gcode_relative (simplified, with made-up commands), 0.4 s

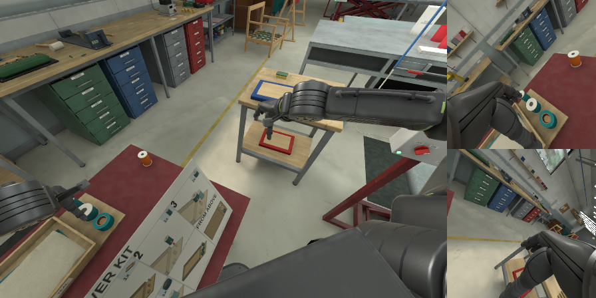R 472 -269 318, 14 0 -99, 99 0 14, 81, tips 13 -11 103, 18 86 105, 3 90 106, -10 90 102, -23 88 86. L 415 311 226, -1 -1 -100, -82 -56 2, 80, tips 12 7 104, 18 -86 105, 3 -85 105, -10 -86 102, -24 -85 87. Base. Head -18 50. Camera 126 -24 680, 61 -20 -77, -31 -95 0

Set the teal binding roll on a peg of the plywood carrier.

M2
